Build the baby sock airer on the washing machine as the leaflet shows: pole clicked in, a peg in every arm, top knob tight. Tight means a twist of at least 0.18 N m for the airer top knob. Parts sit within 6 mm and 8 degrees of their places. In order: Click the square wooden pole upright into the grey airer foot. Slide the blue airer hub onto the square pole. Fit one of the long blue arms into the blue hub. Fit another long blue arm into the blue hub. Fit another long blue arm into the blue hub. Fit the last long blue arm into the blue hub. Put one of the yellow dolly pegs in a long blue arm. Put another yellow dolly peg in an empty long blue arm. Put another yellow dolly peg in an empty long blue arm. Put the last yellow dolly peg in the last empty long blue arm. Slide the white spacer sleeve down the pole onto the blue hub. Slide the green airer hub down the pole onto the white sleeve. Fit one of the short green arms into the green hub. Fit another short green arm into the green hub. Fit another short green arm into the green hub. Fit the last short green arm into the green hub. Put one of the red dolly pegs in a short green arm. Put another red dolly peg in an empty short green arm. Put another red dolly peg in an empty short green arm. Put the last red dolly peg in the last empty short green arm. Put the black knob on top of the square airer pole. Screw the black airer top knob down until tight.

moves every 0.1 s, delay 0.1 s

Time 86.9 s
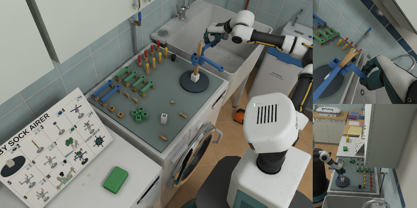C552 R566705505495599513424488564010t515533625i524559625m507557625r490543556l478542551e649661432

R492497497501499490500
hold
R501498499
hold
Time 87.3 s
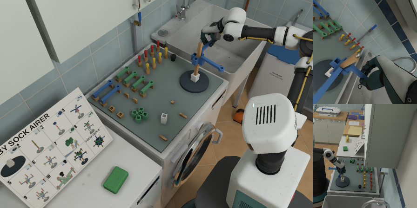C552 R563704505509599514423498563010t515533625i524559625m507557625r490543556l478542551e639648429

hold
hold
R499506498502500497500t501518494i499494497m499490495r500500501
R499513497504500494500t502522492i499491497m499488494
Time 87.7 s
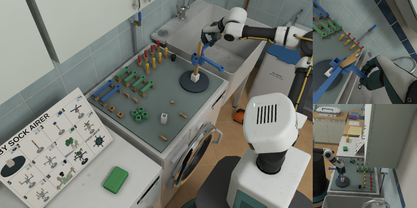C552 R564704505508599514423498563010t515533625i524559625m507557625r490543556l478542551e639648429

R499515497505501494500
R500510497505502495500t501523492i498491497m499487494
R501504497r500500499
hold
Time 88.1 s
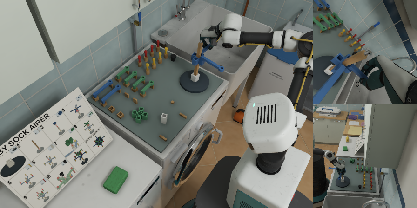C552 R564710505516597519424500564009t516534624i524558625m507557625r490543556l478542551e639650431

R500498498
hold
hold
hold
hold
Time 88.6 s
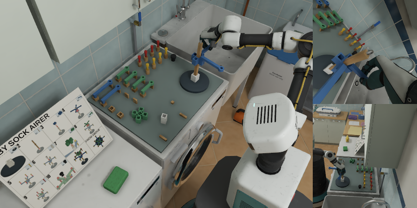C552 R564710505517597520424500565009t516534625i524558625m508557626r490543556l478542551e639651431

R500498499
hold
Rm497486492
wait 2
Rt502522491m500487494
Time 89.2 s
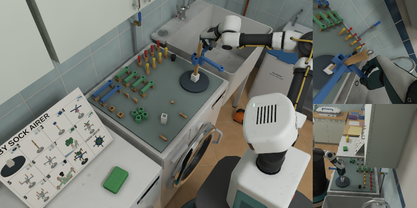C552 R563710505517597520424500565009t515534625i523558625m505557625r490543556l478542551e639651431

Rt501512496i499496498m501494497
R501497499t501500500i501500500m501500500
Rt500498500i500502500m499502500
R500496498t500496500i500504500m499504500
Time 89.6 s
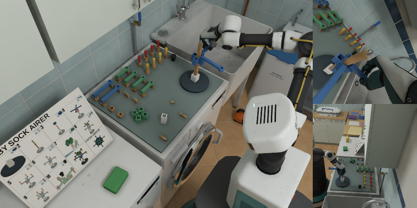C552 R564710505517597520424500565011t516533625i524559625m506558626r490543556l478542551e639651431

R500491498t499490500i500510500m499510500r500499502l500499501
R500481498i500509500m501510499r500496504l501497503
R505472491500502501500t500495499i500505500r500499505l500499504
R512467479499505502500m501502500r500499503l500499503
